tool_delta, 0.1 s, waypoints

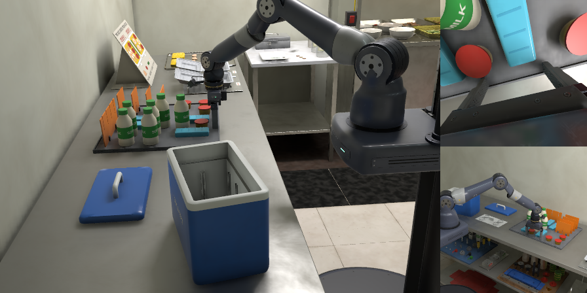R -44 608 1679, -1 100 1, -1 -1 100, 110. Base. Camera 629, -2 39 92, 100 4 0

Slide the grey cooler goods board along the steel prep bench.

R454501499501499499500 B500500500
